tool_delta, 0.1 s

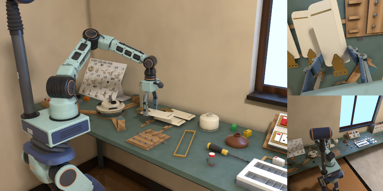R 22 595 1520, -2 100 -1, -54 -2 -84, 84. Base. Camera 689, -1 31 95, 100 3 0

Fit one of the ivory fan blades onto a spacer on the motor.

R479513464495496469495
